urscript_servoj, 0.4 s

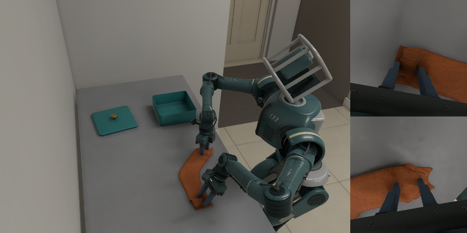R joints 87 26 -92 110 -94 88 -60, 388 -53 17, 1 -1 -100, -58 -81 0, 38. L joints 104 59 -117 132 -123 77 -80, 424 252 20, 44 17 -88, 36 -93 0, 38. Torso joints 278. Base. Camera 571 1151 1131, -2 -80 -60, -100 3 0
servoj([1.5220, 0.4530, -1.6078, 1.9202, -1.6384, 1.5403, -1.0524]) # right
rq_move(166) # right
servoj([1.8119, 1.0266, -2.0358, 2.2967, -2.1544, 1.3502, -1.3912]) # left
rq_move(166) # left
set_torso([0.278])
set_base([0.000, 0.000, 0.0000])

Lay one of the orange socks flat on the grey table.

servoj([1.6009, 0.4620, -1.5357, 1.9143, -1.5349, 1.6181, -1.0638]) # right
servoj([1.8887, 1.0512, -1.9786, 2.3119, -2.0419, 1.4027, -1.4533]) # left
